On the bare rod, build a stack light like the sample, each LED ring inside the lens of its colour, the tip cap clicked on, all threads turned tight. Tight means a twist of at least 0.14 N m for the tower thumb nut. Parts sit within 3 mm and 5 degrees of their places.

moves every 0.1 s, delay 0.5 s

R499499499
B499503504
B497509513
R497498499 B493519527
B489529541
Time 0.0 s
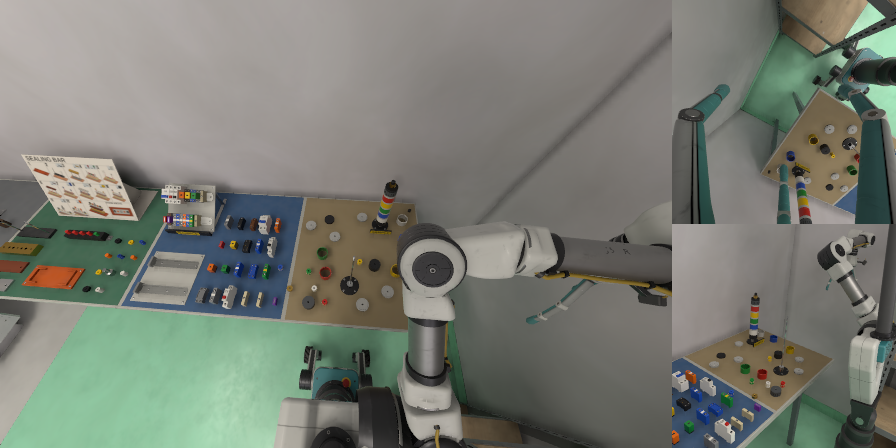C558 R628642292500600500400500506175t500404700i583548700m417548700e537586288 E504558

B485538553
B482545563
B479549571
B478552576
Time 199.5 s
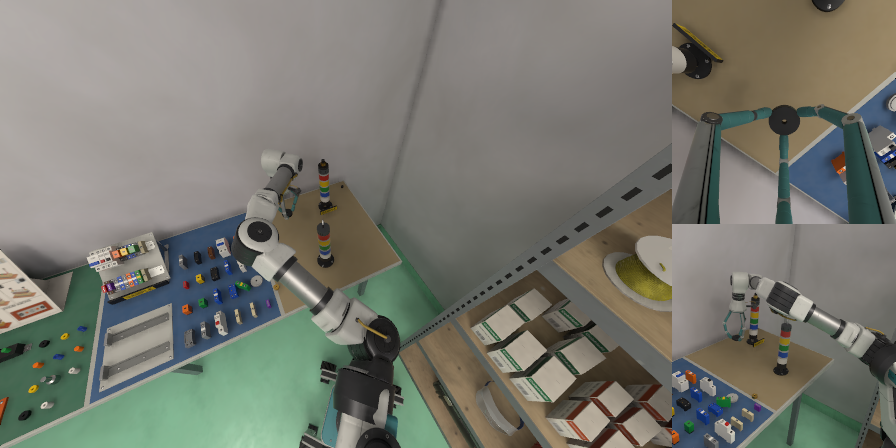C553 R446695415499600500421500439043t500473699i524514699m475514699e450614321 E426553

R536455461
R538458460500500499500
R540462459e511476471
R540465459e513477472
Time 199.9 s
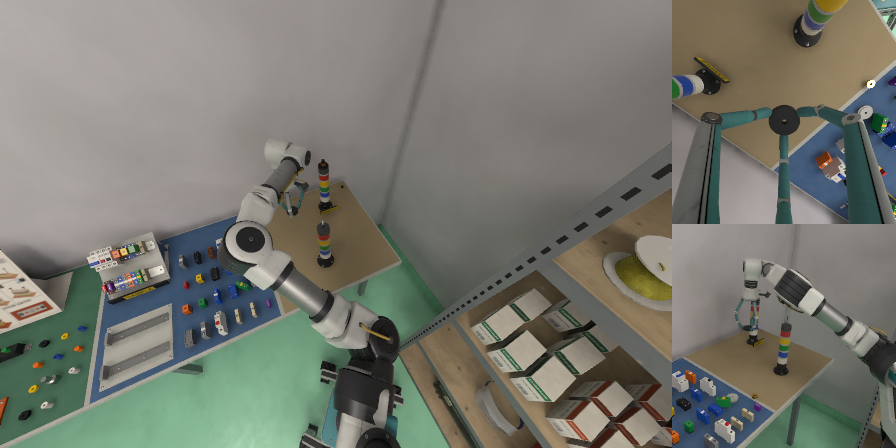C553 R456678404499600500421500439043t500473699i524514699m475514699e452602310 E426553

R538469461
R532475468
R524482477
R513490487
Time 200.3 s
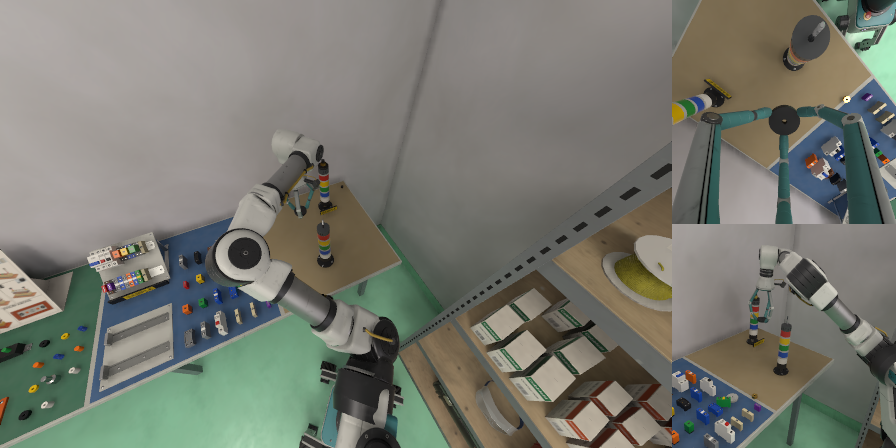C553 R469663391500600501421500439043t500473699i524514699m475514699e454592298 E426553

R506495494
Rm515493496
hold
hold
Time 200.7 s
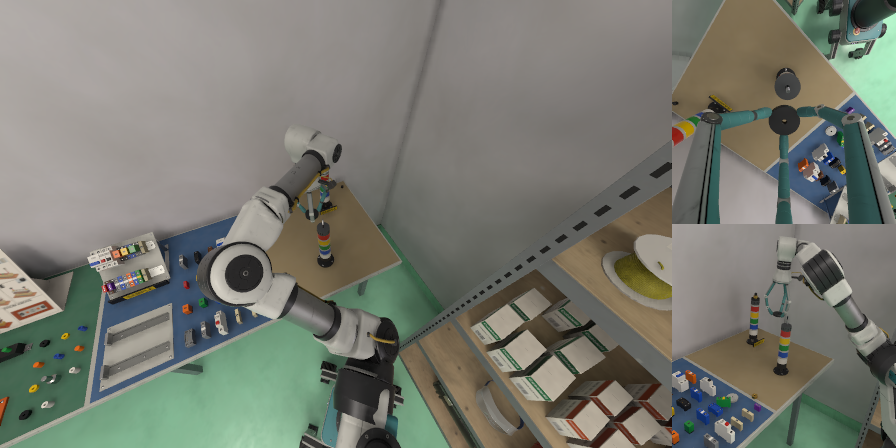C553 R480654380500600501421500439043t500473699i524514699m475514699e458586289 E426553

hold
hold
hold
hold
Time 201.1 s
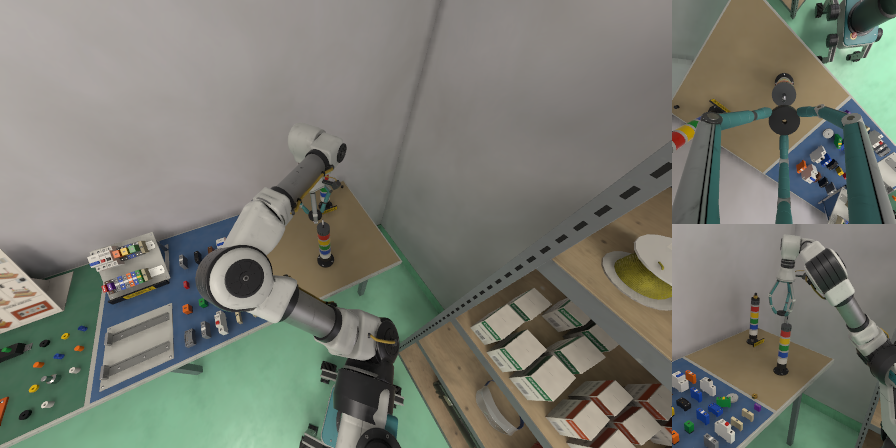C553 R482653378500600500421500439043t500473699i525514699m475515699e459585288 E426553

R500499500
hold
hold
R500499499
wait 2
R507499496500500501500
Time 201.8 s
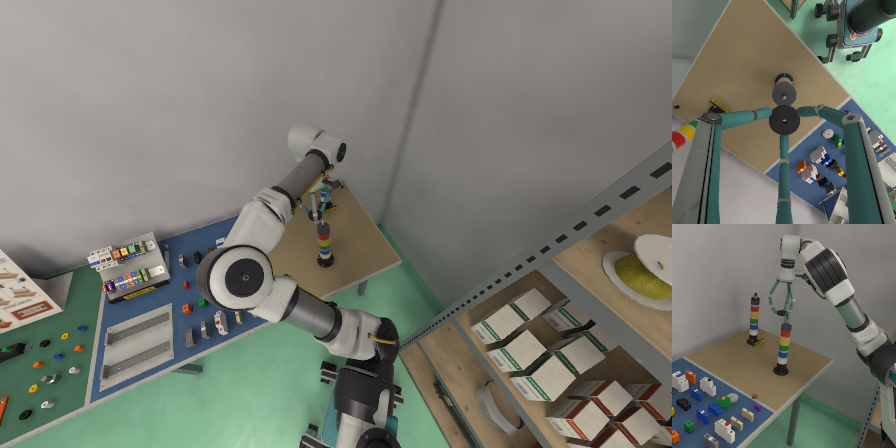C553 R482653379500600500421500439043t500473699i525514699m475515699e459585288 E426553

R514500493
R520501491499500501500
R521501491499500501500
R514503494
R508504496
R502506497
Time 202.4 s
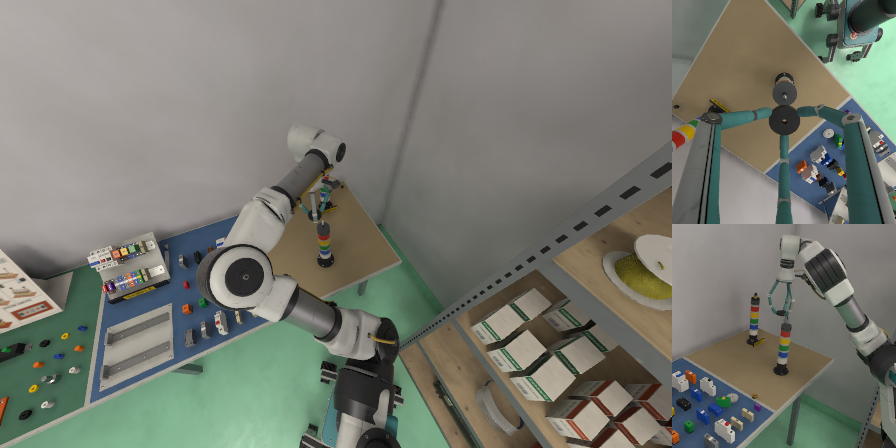C553 R483653378500600500421500439043t500473699i525514699m475515699e460585288 E426553

R501507498
R500512498e499502506
R501516499
R501517499t500509498i486493496m514492496
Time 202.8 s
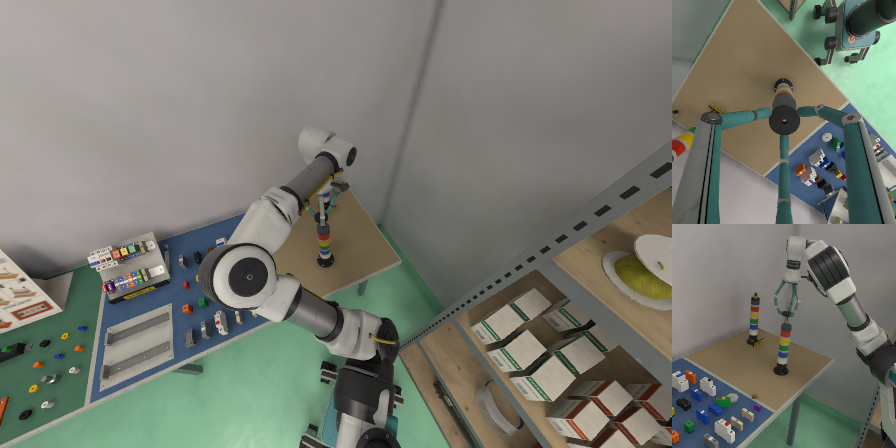C553 R488654376499600499421498439043t500473699i525514699m475515699e461583288 E426553

R501514499
R501510498
R501507498
R501504499
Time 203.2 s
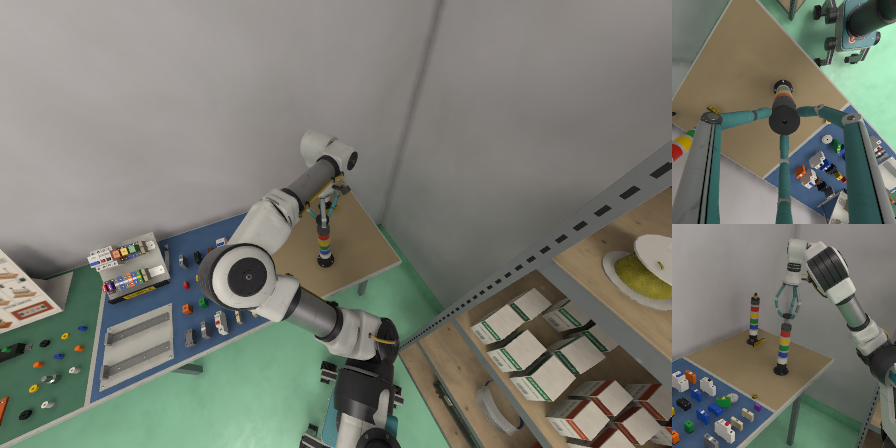C553 R488659376499600499421498439043t500473699i525514699m475515699e460584288 E426553

hold
hold
hold
R500489499
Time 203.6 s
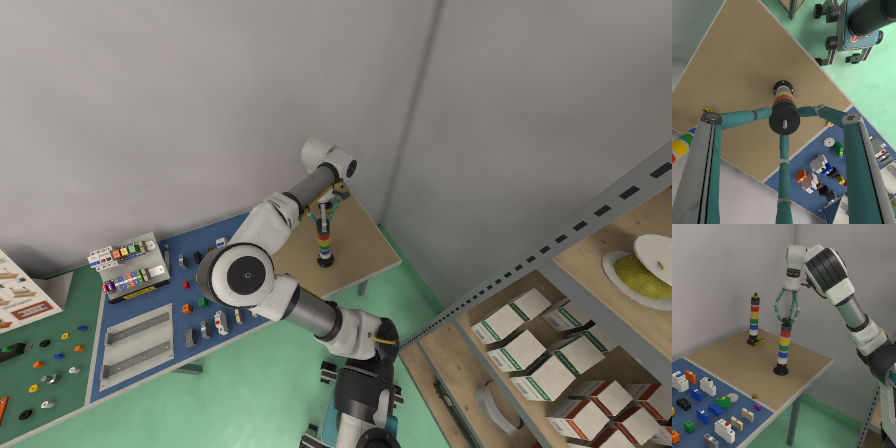C553 R488663376499600499421499439043t500473699i524515699m475515699e459585289 E426553

R500478499
R501470499
R503469499
R510476505e512492511
R519485512e515491520
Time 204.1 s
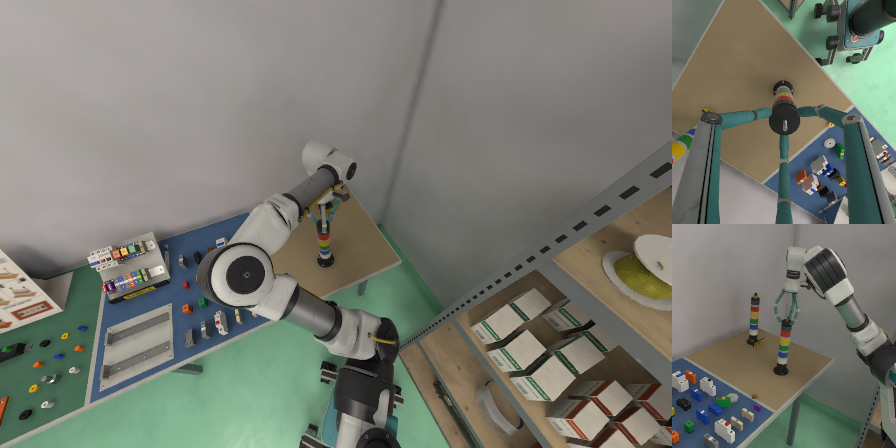C553 R488664376499600499421499439043t500473699i525515699m475515699e459585289 E426553

R528499519e516493530
R532513523e514497535
R531531524e511503538
R528545524500500500500e508507540
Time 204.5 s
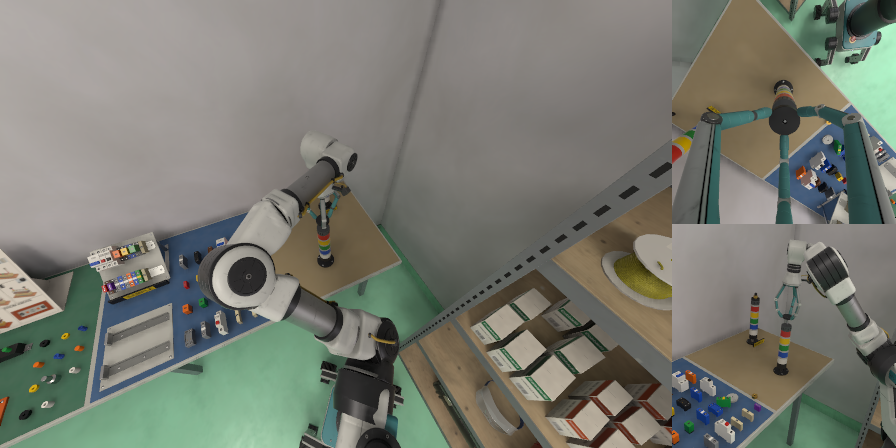C553 R489654377499600499421499439044t500473699i525515699m475515699e461583289 E426553

R525555522e506511540
R522559520e504513539
R520561516e504515538
R517562514e504516537
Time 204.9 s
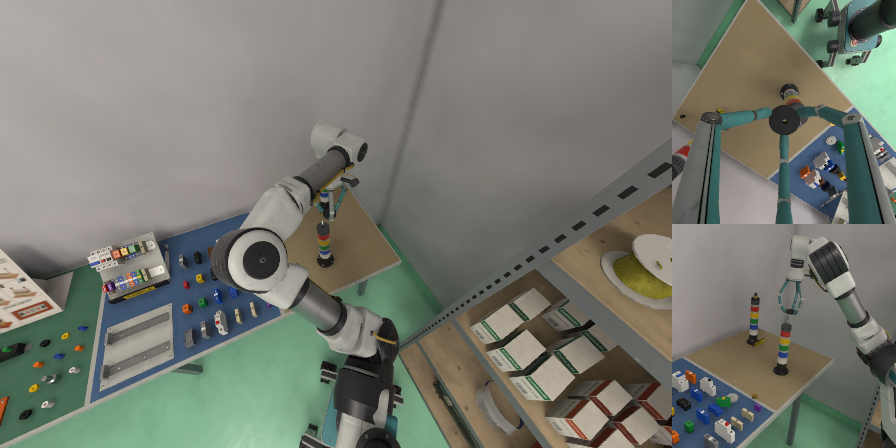C553 R497656383499600499421498439044t500473699i525515699m475515699e466581299 E426553

R516563511e505517536
R514564508e506518536
R512565504e506518534
R510565500e507518532
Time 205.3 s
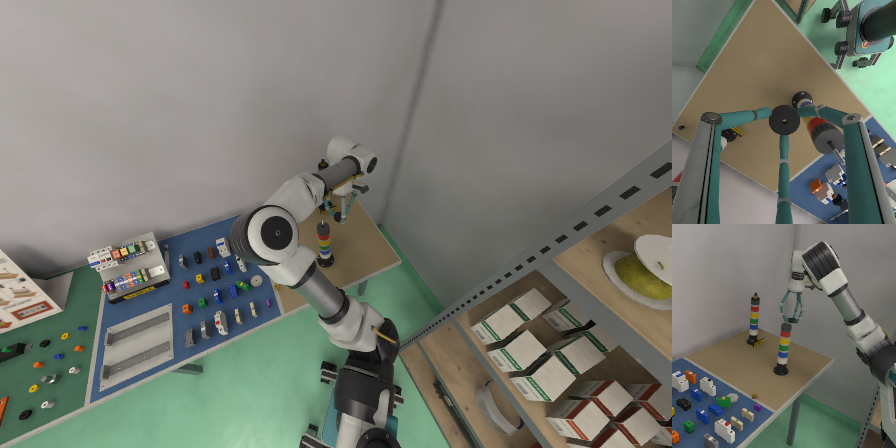C553 R507678392499600498421498439044t500473699i525515699m475515699e468585311 E426553

R508565497
R505563496
R503555497
R502545498
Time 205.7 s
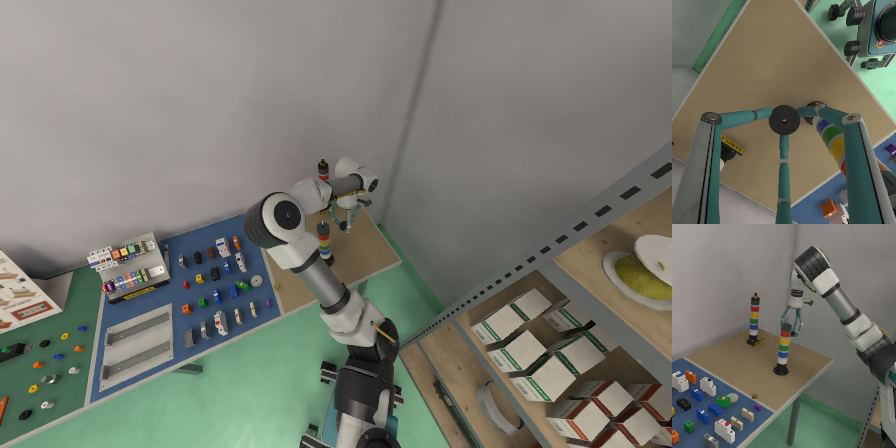C553 R511701395499600498421498439043t500473699i525515699m475515699e470590322 E426553

R501531498
R501519498
R500508498
hold
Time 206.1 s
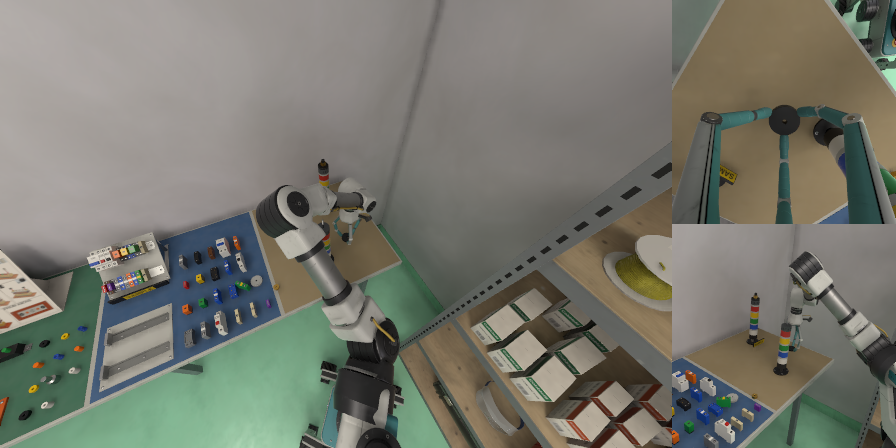C553 R514723395499600498421498439043t500473699i525515699m475515699e473596332 E426553

hold
hold
Rt500504499i493496498m507496498
R501498499t500501500i500500501m500500501
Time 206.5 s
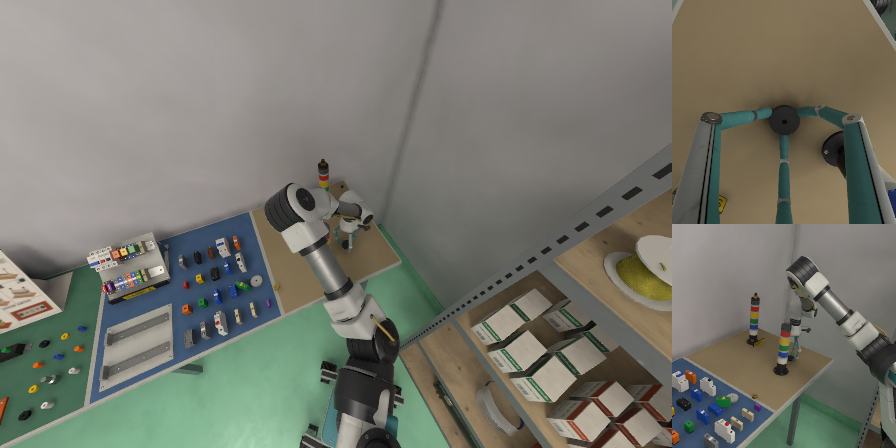C553 R514732394499600498421498439043t500473699i525515699m475515699e474599336 E426553

Rt500499500i501501500m499500500
R501496499t500498500i501501500m499501500
R501487499t500498500i502501499m499501499
R500475499t500497500i502501500m498501500
R500459499t500492500i507504500m493504500
